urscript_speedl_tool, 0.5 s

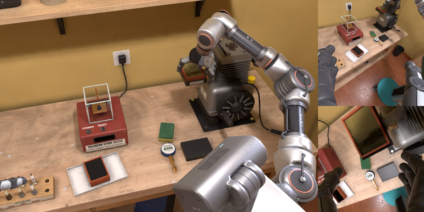R 136 794 1058, -12 94 32, 97 18 -17, 110, tips 0 -65 145, 23 63 147, 0 63 147, -23 63 147. L -391 648 476, 48 48 74, 87 -16 -46, 126, tips 0 76 145, 23 -74 147, 0 -74 147, -23 -74 147. Base. Camera 2012, -1 68 74, 100 1 0

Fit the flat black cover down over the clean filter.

speedl(in_tool([-0.181, 0.060, 0.122, -0.19, 0.04, 0.94]), a=5) # right
rq_move(32) # right
set_thumb([0.000, 0.000, 0.000]) # right
set_index([0.000, 0.000, 0.000]) # right
set_middle([0.000, 0.000, 0.000]) # right
set_ring([0.000, 0.000, 0.000]) # right
speedl(in_tool([0.000, 0.000, 0.000, 0.00, 0.00, 0.00]), a=5) # left
rq_move(0) # left
set_thumb([0.000, 0.000, 0.000]) # left
set_index([0.000, 0.000, 0.000]) # left
set_middle([0.000, 0.000, 0.000]) # left
set_ring([0.000, 0.000, 0.000]) # left
set_base([0.000, 0.000, 0.000])
